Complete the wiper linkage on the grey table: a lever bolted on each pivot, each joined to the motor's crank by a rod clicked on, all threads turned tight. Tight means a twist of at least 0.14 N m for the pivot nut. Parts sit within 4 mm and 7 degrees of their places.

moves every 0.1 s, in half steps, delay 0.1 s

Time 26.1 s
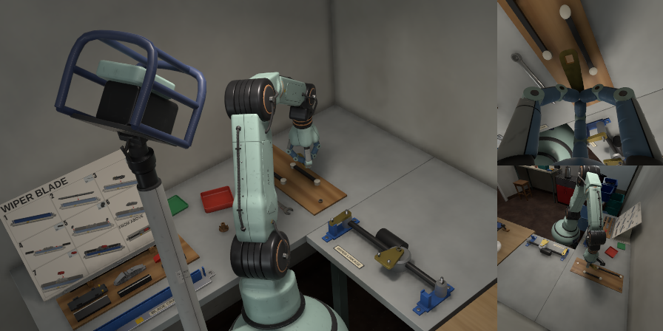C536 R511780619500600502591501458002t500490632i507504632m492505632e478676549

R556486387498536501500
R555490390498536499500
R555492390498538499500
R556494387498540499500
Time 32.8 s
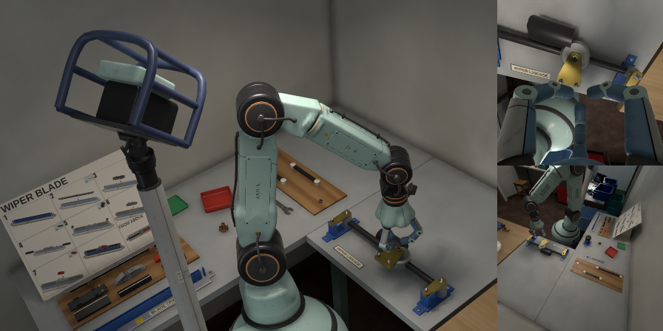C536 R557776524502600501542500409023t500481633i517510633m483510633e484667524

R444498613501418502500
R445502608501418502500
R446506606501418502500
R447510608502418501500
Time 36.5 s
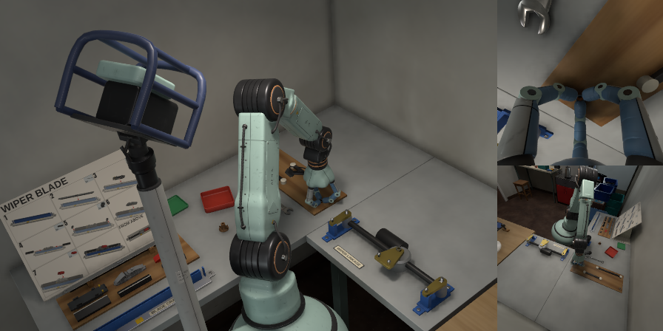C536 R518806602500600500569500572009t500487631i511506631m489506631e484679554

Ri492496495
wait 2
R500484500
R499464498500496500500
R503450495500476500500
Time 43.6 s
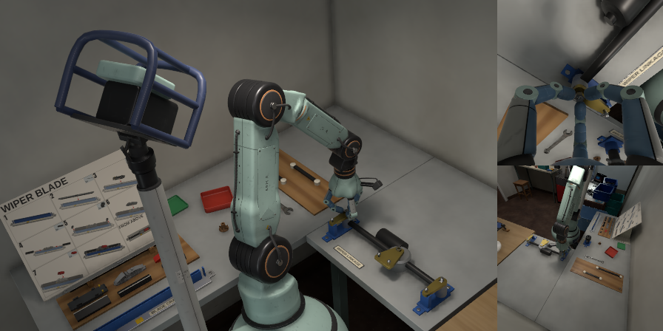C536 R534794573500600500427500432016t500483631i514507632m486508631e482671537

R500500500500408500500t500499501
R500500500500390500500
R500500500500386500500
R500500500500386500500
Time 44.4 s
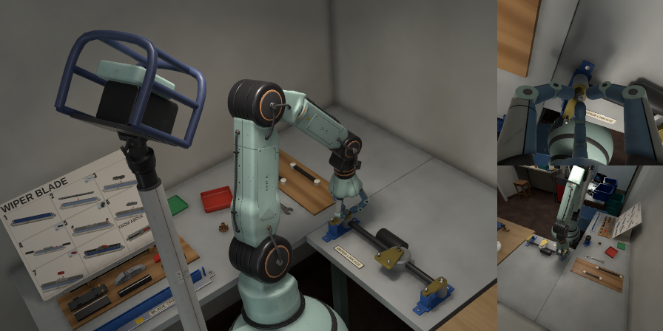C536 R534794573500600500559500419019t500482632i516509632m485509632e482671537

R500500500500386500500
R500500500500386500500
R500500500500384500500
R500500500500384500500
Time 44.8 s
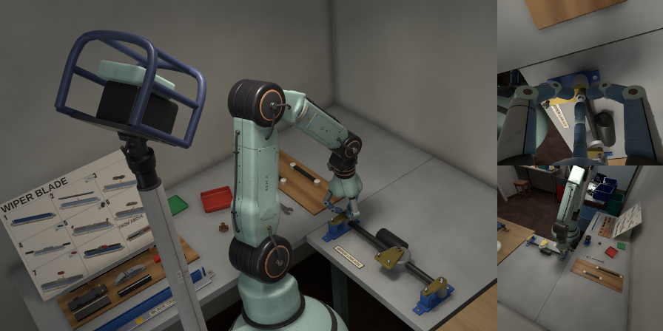C536 R534794573500600500600500493019t500482632i516509632m485509632e482671537

R500500500500388500500
R500500500500388500500
R500500500500388500500
R500500500500386500500
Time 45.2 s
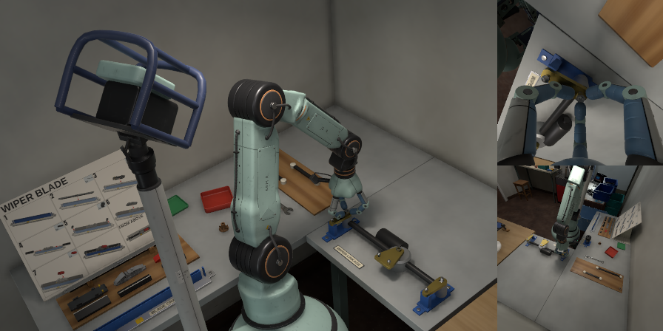C536 R534794573500600500569500573019t500482632i516509632m485509632e482671537

R500500500500388500500
R500500500500386500500
R500500500500386500500
R500500500500386500500
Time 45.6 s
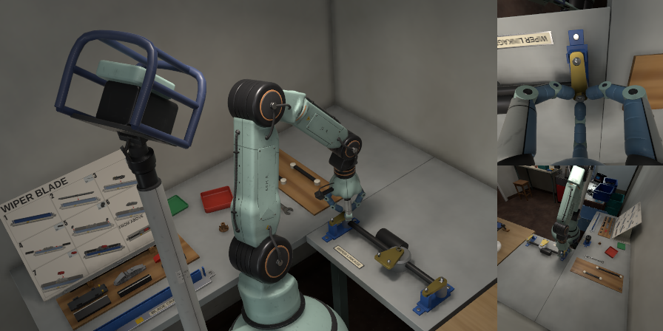C536 R534794573500600500489500599019t500482632i516509632m485509632e482671537

R500500500500384500500
R500500500502386499500
R500500500502394499500t500505500i496498500m504498500
R500500500499434498500
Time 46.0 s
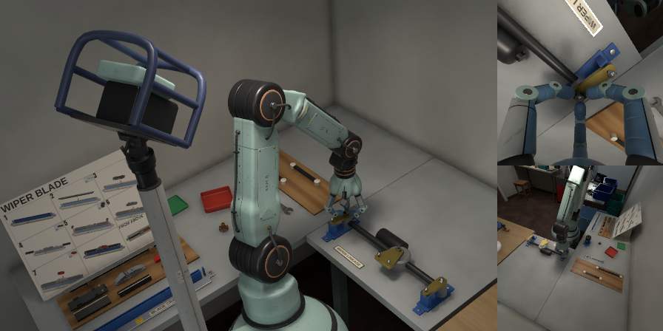C536 R534794573499600500417500555019t500482632i516509632m485509632e482671537

Rt500505500i496498500
R500500500500498500500t500502500i496497500m504498500
R500500500500510500500t500499500i496497500m499500500
R500500500500548500500i496497500m499500500
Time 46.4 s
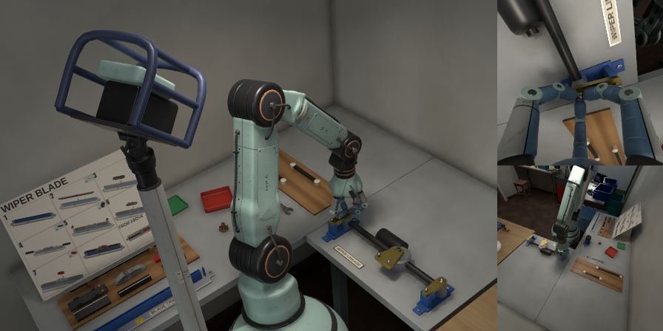C536 R534794573500600500404500529011t500487633i512507633m488507632e482671537

R500500500500590500500t500503498i498499498m503498498
R500500500500610500500t500506496i495498495m507495495
R500500500500612500500t500509495i491496492m511493492
R500500500501616502500i490495492m511493492
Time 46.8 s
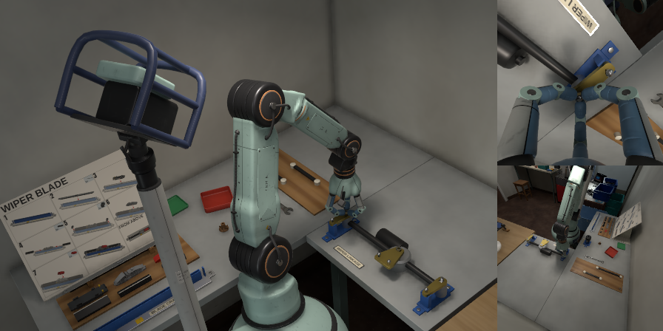C536 R534793573500600500435500576009t500487632i510505632m489507632e482671537

R500500500501614502500
R500500500500614500500
R500500500500616500500
R500500500500614500500
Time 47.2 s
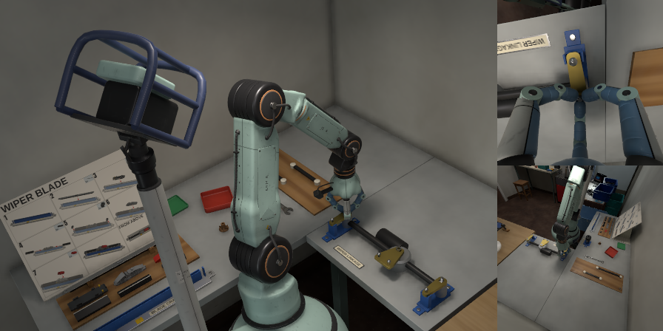C536 R534794573500600500517500599008t500488632i510506632m489506632e482671537

R500500500500616500500
R499500498501612502500
R499500498501614502500
R499500498500616500500
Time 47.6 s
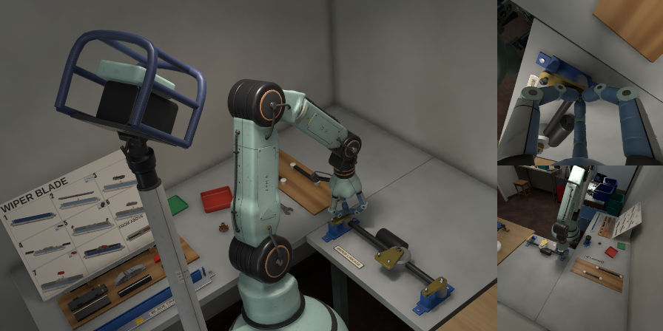C536 R534794573500600500586500551008t500489632i510506632m489506632e482671537

R499500498500616500500
R499500498500612500500
R499500498500614500500
R499500498500616500500
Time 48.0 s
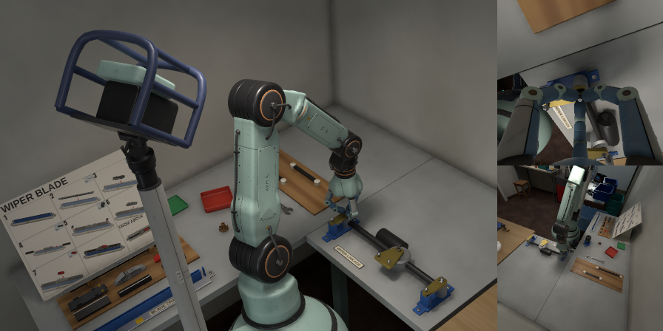C536 R534794573500600500594500466008t500488632i510506632m489506632e483671537

R499500498500614500500
R498500499500614500500
R498500499500614500500
R498500499500616500500
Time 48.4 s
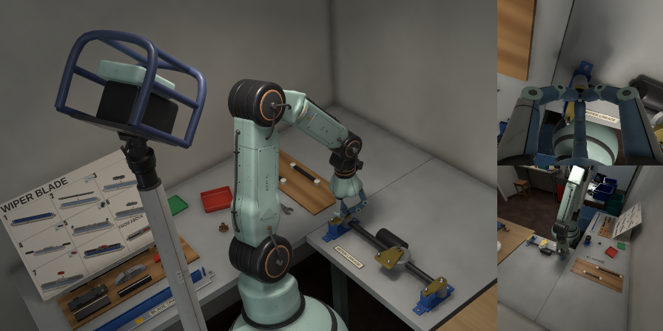C536 R534794573500600500535500406008t500488632i510506632m489506632e482671537

R498500499500614500500
R498500499501612502500
R498500499501606502500t500504497i493496494m509496494
R498500501498568501500t500502499i497499498m503499498
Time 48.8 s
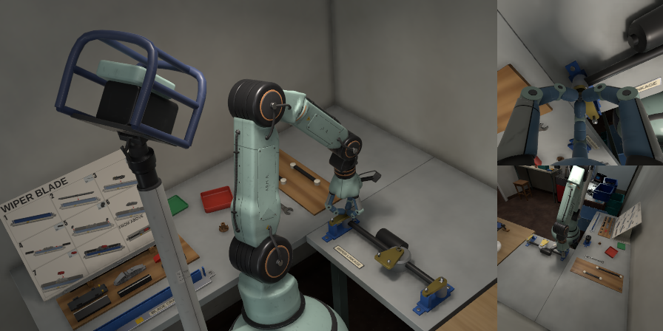C536 R534794573500600500451500413008t500488632i510506632m489506632e483671537

Rt500499500i501501500m499501500
R498500501500504500500t500497500i503502500m497502500
Rt500495500i504502500m495502500
Ri503502500m497502500
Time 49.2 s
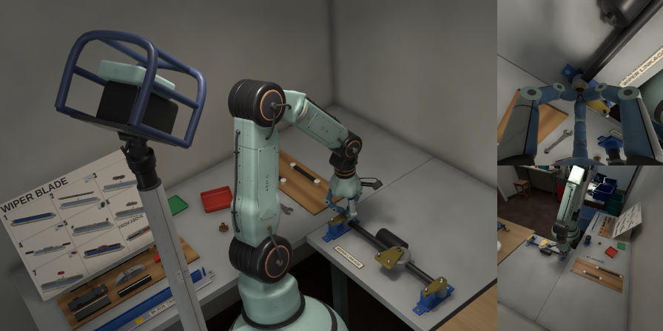C536 R534794573500600500427500432011t500486632i512507632m488507632e482671537

Rm498501500
R502500499500492500500i502501500m499501500
R500500500500450500500
R500500500500406500500
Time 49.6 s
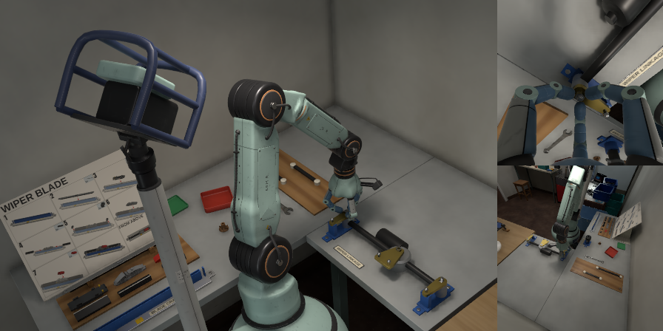C536 R534794573500600500428500430018t500483632i515509632m485509632e483671537

R500500500500388500500
R500500500500386500500t500499501
R500500500502386499500
R500500500502386499500
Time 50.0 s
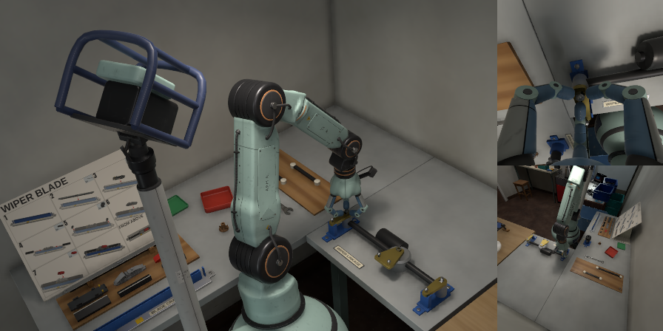C536 R534794573500600500499500400020t500482632i516509632m485509632e483671537

R500500500500386500500
R500500500500386500500
R500500500500386500500
R499500498500386500500
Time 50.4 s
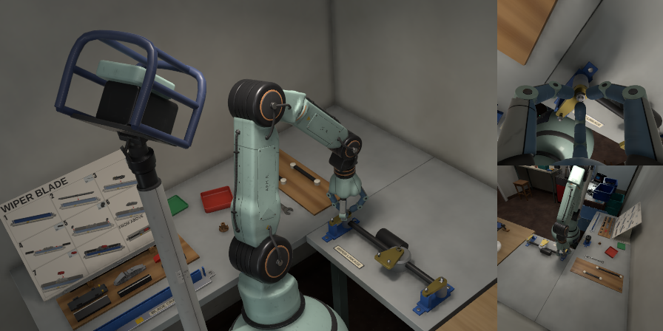C536 R534794573500600500577500436020t500482633i516509632m485509632e483671537

R500500500502384499500
R500500500502386499500
R502500499500386500500
R500500500499384498500
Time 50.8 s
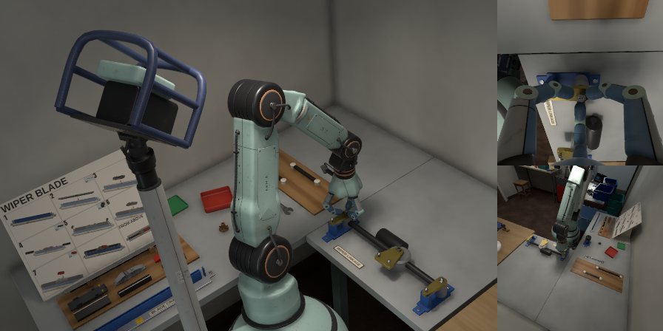C536 R534794573500600500599500517020t500482633i516509632m485509632e482671537

R500500500500386500500
R500500500500386500500
R501500502500384500500
R500500500500382500500
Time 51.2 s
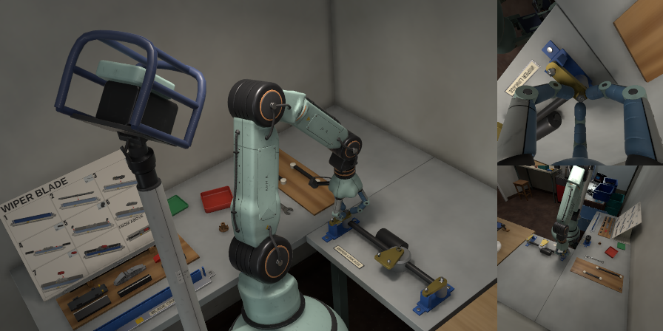C536 R534794573500600500550500587020t500482633i516509632m485509632e482671537

R500500500500384500500
R500502500499384498500
R500500500499386498500
R500500500500386500500
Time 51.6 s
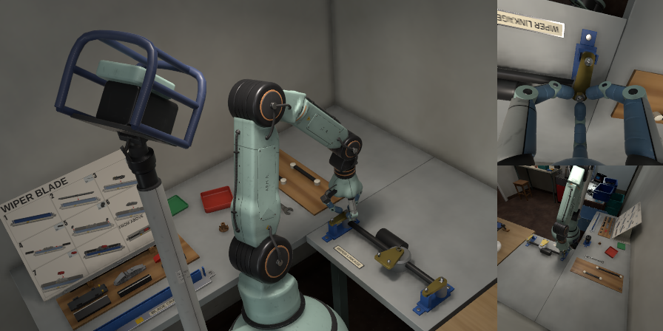C536 R534794573500600500463500593020t500482633i516509632m485509632e482671537

R500500500500384500500
R500500500500394500500t500505500i496498501m504498501
R500500500500434500500
Rt500505499i496498500m504498500
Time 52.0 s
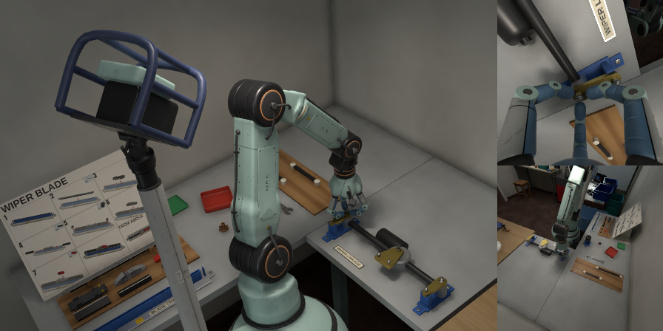C536 R534794573500600500406500534019t500482633i515509632m485509632e483671537

Rt500505500i495497500m505497500
R500500500500508500500t500499500i495497500m505497500
R500500500500548500500t500500499i499500499m501499499
R500500500500592500500t500503497i496498496m504497496
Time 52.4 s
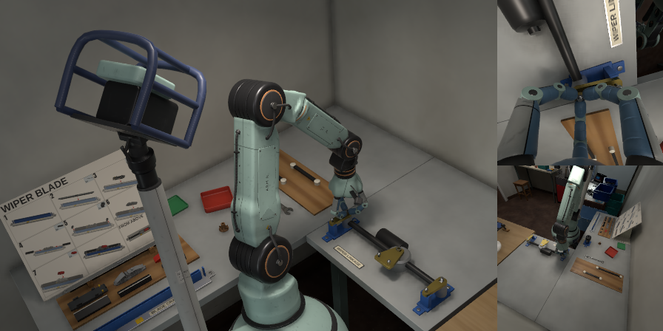C536 R534794573500600500404500527010t500487634i511506634m489507634e483671537

R500502500500610500500t500507496i492496493m508495493
R500500500500612500500t500509495i489494492m511493491
R499500498500614500500m510493492
R500500500500616500500
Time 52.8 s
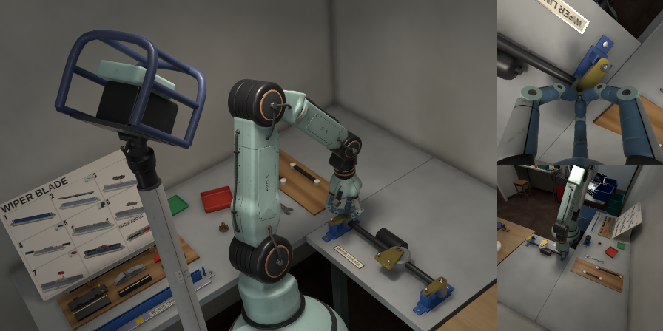C536 R534794573500600500449500586008t500488632i510506632m490507632e482671537

R500498500501614502500
R500498500501614502500i491494493
R499500498500616500500
R499500498500612500500
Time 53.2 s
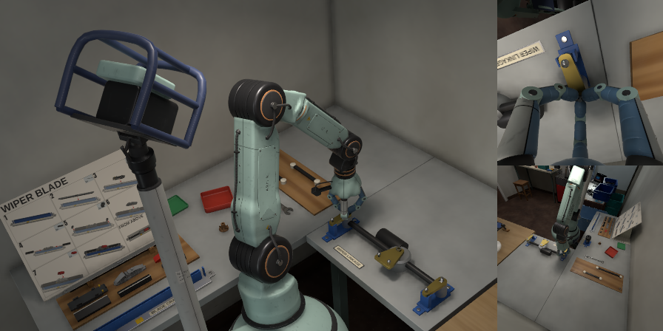C536 R534794573499600500534500594008t500488632i510506632m490507633e483671537

R499498498500616500500
R499498498500616500500
R499500498500614500500
R499500498500614500500
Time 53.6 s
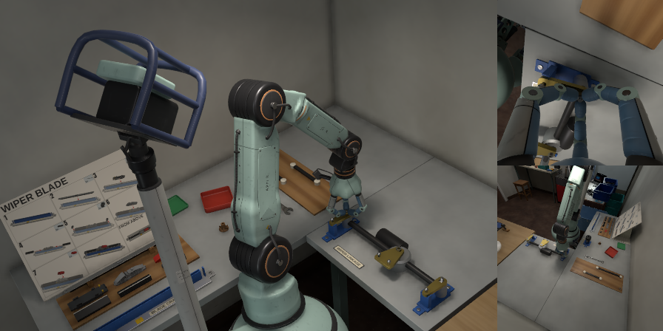C536 R534794573500600500594500535008t500488632i510506632m490507633e483671537

R499498498500614500500
R499498498500614500500
R499498498500616500500
R498498499500614500500
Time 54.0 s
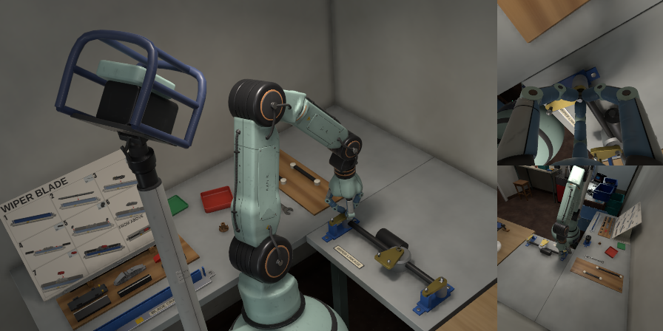C536 R534794573500600500587500450008t500488632i510506632m490507633e483671537

R498498499500614500500
R498498499500612500500
R498498499500614500500
R498498499500614500500
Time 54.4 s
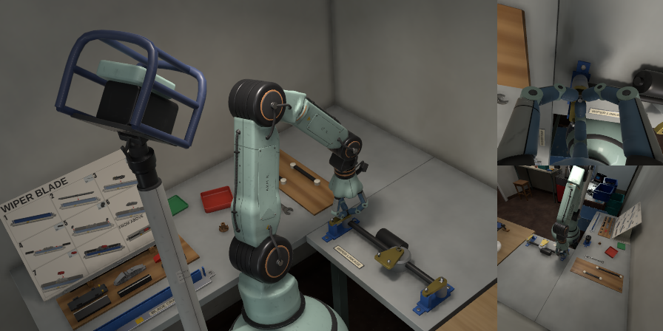C536 R534794573500600500518500402008t500488632i510506632m490507633e483671537

R498498499500614500500
R498498499501606502500t500505497i493496495m508494494
R498498501501566502500t500502499i497498498m503498498
R498498501498524501500t500499500i501501500m499501500
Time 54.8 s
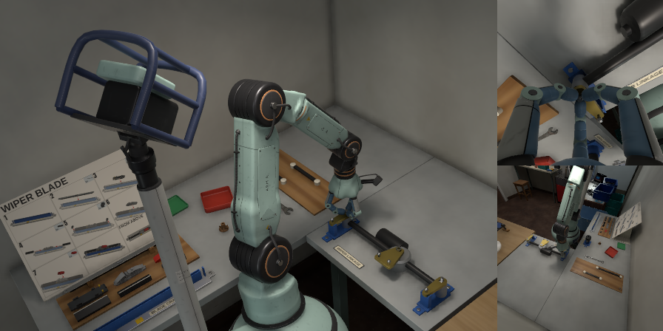C536 R534794573500600500438500421008t500488632i510506632m490506633e483671537

Rt500497500i503502500m497502500
R500500500500500500500t500495500i504503500m495503500
Rt500495500i504503500m495502500
Rt500497500
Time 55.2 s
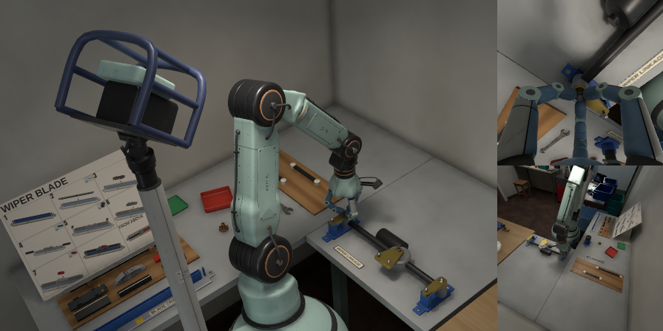C536 R534794573500600500430500429014t500485633i513507633m487508633e483671537

R500500500500492500500
R500500500500452500500
R500500500500410500500
R500498500500392500500
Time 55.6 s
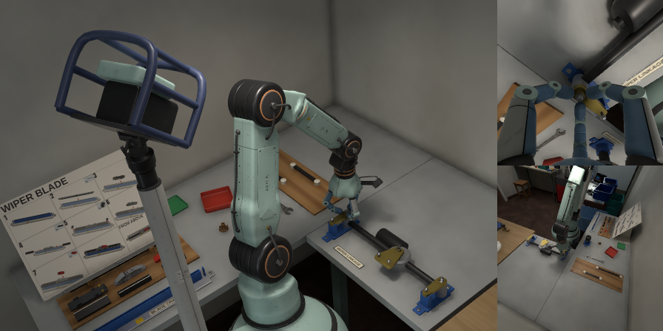C536 R534794573500600500442500419021t500481633i516509633m484509633e483671537

R500498500500390500500
R500498500500390500500
R500500500502388499500
R500500500502388499500
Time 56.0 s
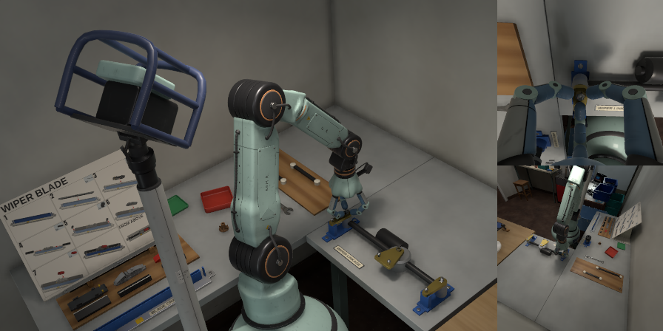C536 R534793573500600499521500402021t500481633i516509633m484509633e482671537

R499500498500386500500
R500500500500386500500
R500500500500388500500
R500500500500390500500
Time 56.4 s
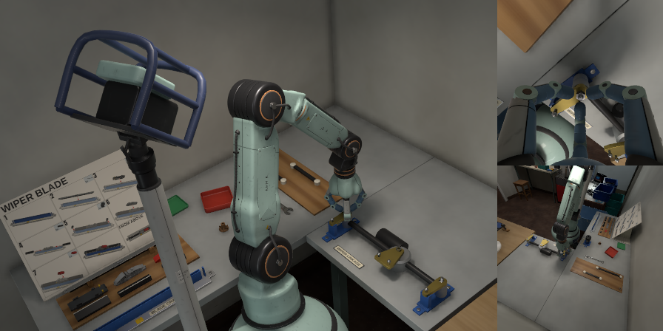C536 R534793573500600500588500453021t500481633i516509633m484509633e482671537

R500500500500388500500
R500500500500390500500
R500500500500390500500
R500500500500388500500
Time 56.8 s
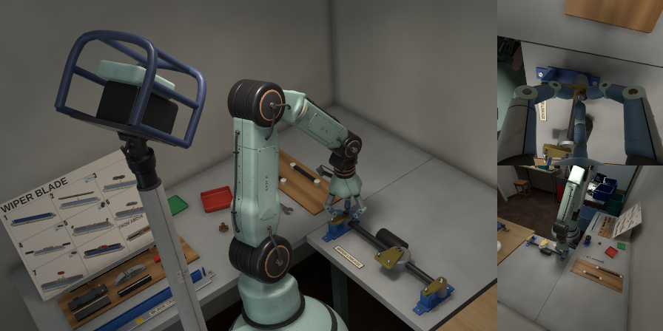C536 R534793573500600500593500536021t500481633i516509633m484509633e482671537

R500500500500388500500
R500500500500388500500
R500500500500388500500
R500500500500388500500
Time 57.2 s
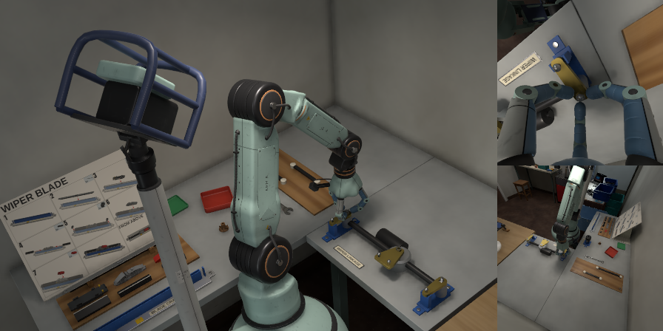C536 R534793573500600500535500594021t500481633i516509633m484509633e482671537

R500500500500396500500t500505500i496497500m505497500
R500500500500436500500
R500500500500478500500t500505500i495497500
Rt500504500i495497500m505497500
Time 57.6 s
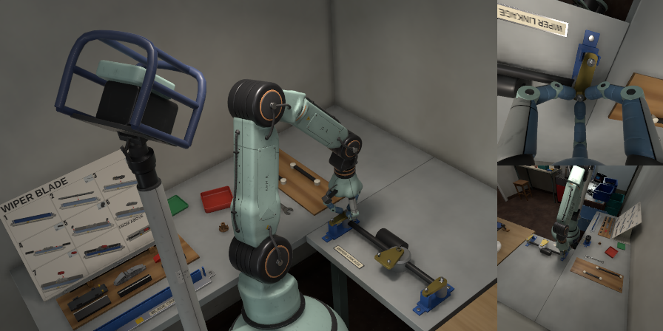C536 R534793573500600500466500594014t500485633i514508633m487508633e482671537

R500500500500508500500t500504500i495498500m501500499
R500500500500544500500t500499500i497499500
R500500500500584500500t500507495i490495492m511494491
R500502500500600500500t500504496i494497494m508495495
